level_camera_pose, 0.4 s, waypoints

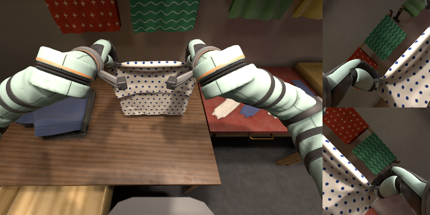R 84 241 349, 0 85 53, 0 -53 85, 0, tips 14 40 102, 18 47 105, 5 45 104. L -141 241 347, 0 85 52, 0 52 -85, 0, tips 14 -37 103, 19 -46 105, 7 -43 104. Base. Head 0 43. Camera 1325, 0 80 60, 100 0 0
R521560337500585553500447585000t500500500i500500500m500500500 L465560337500585552500552415000t500500500i500500500m500500500 B500500500 E500500

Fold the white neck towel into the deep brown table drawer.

R521559336500585553500447585000t504526484i498477488m500491495 L465559335500585553500553415000t503471482i497523488m497509495 B425498502
